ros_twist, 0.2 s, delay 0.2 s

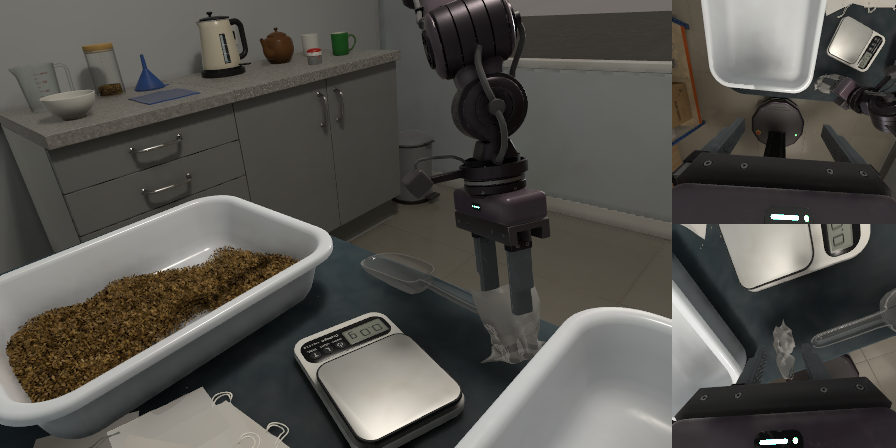R 485 -192 75, 12 22 -97, -47 -85 -25, 51. L 444 -24 357, 0 0 -100, 0 -100 0, 110. Camera 912 11 401, -60 -67 -44, -71 70 -9

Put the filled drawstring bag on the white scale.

right_twist: {linear: {x: -0.003, y: 0.002, z: -0.001}, angular: {x: 0.00, y: 0.00, z: 0.00}}
right_gripper: {position: 0.016}
left_twist: {linear: {x: 0.000, y: 0.000, z: 0.000}, angular: {x: 0.00, y: 0.00, z: 0.00}}
left_gripper: {position: 0.110}
